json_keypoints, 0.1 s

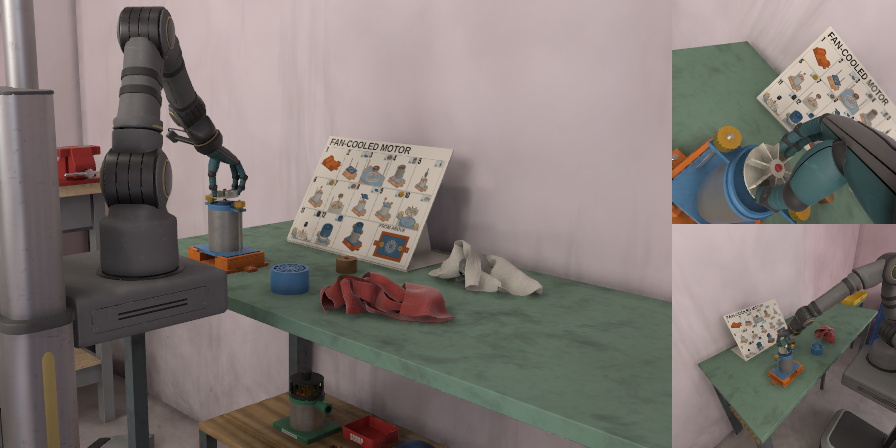R 434 277 169, 0 2 -100, 100 0 0, 43, tips 13 12 105, 19 66 105, 6 69 105. Base. Camera -620 -1223 463, 67 72 -20, 73 -68 1
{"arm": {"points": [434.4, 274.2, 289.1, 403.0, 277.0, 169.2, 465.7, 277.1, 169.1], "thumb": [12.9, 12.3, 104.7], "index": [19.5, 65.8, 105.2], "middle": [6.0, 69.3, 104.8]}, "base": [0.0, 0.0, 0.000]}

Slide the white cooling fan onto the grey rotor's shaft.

{"arm": {"points": [433.9, 273.9, 273.0, 409.4, 276.3, 153.1, 457.6, 276.3, 152.9], "thumb": [14.4, 31.5, 101.3], "index": [18.9, 57.5, 104.2], "middle": [5.6, 60.9, 103.2]}, "base": [0.1, -0.1, 0.000]}
